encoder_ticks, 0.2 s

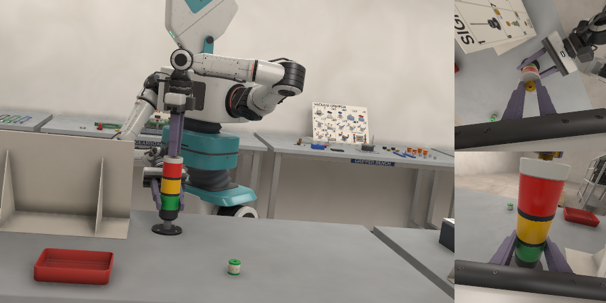R joints 38 0 -77 93 -1 -39 41, 424 279 84, 50 80 -34, 84 -54 0, 54. L joints 124 55 -109 110 -69 93 -7, 412 262 238, 0 0 -100, -86 -51 0, 24. Torso joints 351. Base. Camera 1518 1425 514, -74 -65 -16, -67 74 11
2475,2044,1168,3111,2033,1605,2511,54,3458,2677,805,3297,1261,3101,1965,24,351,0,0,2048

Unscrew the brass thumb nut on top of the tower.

2473,2044,1168,3108,2031,1608,2511,44,3484,2673,772,3298,1272,3085,2294,0,352,0,0,2048
